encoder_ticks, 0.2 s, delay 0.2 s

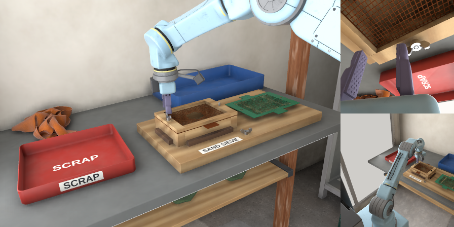R joints -14 56 7 58 -28 78 -74, 700 195 905, 0 0 -100, -95 31 1, 43. Torso joints 492. Camera 3 541 1230, 82 -41 -40, -48 -88 -7
1889,2690,2124,2710,1732,2933,1210,43,492

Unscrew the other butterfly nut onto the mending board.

1860,2674,2130,2746,1735,2909,1237,42,492
